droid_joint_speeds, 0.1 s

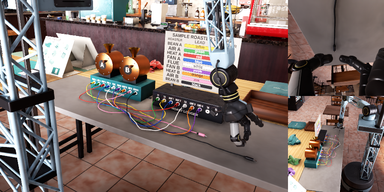R joints 47 81 -3 87 44 -13 -93, 500 -600 72, 9 -40 -91, 100 3 9, 17, tips 0 -21 158, 30 125 157, 0 19 160, -30 125 157. Torso joints 826. Base. Camera -430 -819 586, 73 57 -36, 62 -78 3

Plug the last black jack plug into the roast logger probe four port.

[0.13, 0.26, 0.08, -0.30, -0.19, -0.03, 0.02, 0.89, 0.000, 0.000, 0.000, 0.000, 0.000, 0.000, 0.000, 0.000, 0.000, 0.000, 0.000, 0.000, 0.001, 0.000, 0.000, 0.00]
